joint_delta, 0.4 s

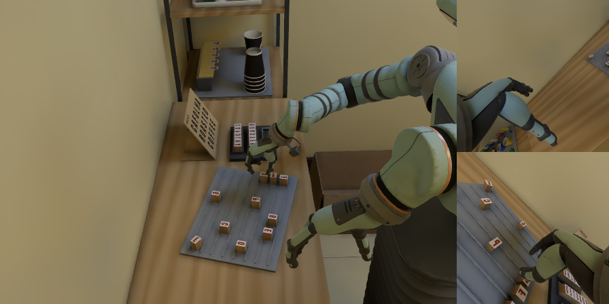R joints 35 50 -32 123 62 -110 97, 478 -220 78, 0 1 -100, 99 -16 0, 19, tips 13 17 104, 13 61 105, 5 37 62. L joints 14 111 28 122 130 -94 73, 392 324 391, 0 0 -100, -100 0 0, 81, tips 13 10 103, 18 -89 104, 3 -89 105. Torso joints 239. Base. Camera 491 738 903, 6 -78 -62, -100 -3 -6

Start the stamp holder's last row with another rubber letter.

R588300401459514253722501t500500500i500500500m500500500 L501498501500500498501500 B500500500
